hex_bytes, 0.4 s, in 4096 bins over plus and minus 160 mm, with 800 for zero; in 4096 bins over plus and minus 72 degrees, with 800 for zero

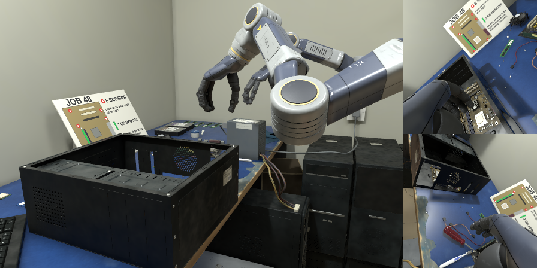R 229 161 1188, 0 100 0, -93 0 -37, 96, tips 15 -12 123, 21 106 124, 4 106 125, -13 107 122, -28 104 102. L 50 131 846, 0 100 -1, 88 0 -47, 44, tips 15 -17 124, 21 -76 125, 4 -76 125, -12 -77 122, -28 -79 110. Base. Camera 411, 0 24 97, 100 2 0

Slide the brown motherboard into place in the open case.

80480E8008008008000008008008008008008008008008008008008008008008007F27FA8058008008008A7800800800800800800800800800800800800800800800B47C097CF
